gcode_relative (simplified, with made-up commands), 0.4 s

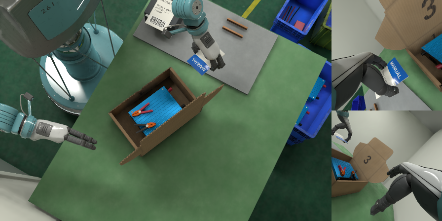R 422 -258 193, 53 22 -82, 75 33 58, 96, tips 15 -12 123, 21 105 124, 4 106 126. L 531 195 145, 1 0 -100, -100 5 -1, 62, tips 16 -8 124, 21 -84 126, 4 -85 125. Base. Camera 729 -216 1408, -14 16 -98, 75 66 0

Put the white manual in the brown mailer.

T2 G91 G1 X-11.5 Y-88.9 Z-0.8 A0.0 B0.1 C-6.0 S59.8
